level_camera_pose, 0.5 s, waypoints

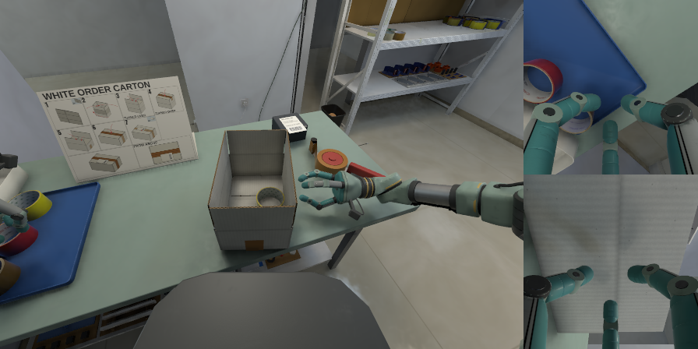R 122 447 381, -100 0 1, 1 -87 50, 44, tips 0 -30 147, 26 15 146, -26 15 147. L -528 391 220, 1 100 0, 99 -1 15, 28, tips 0 22 147, 19 -10 147, -19 -12 147. Base. Head 0 46. Camera 550, 0 72 69, 100 0 0
R531612345400500501501413550044t500500500i500500500m500500500 L368598305501600500599499515028t500500500i500500500m500500500 B500500500 E500500

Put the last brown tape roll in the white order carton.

R531612345400500500500413550044 L347612298500600500597500475027t500499499m501499500 B500500499 E501500
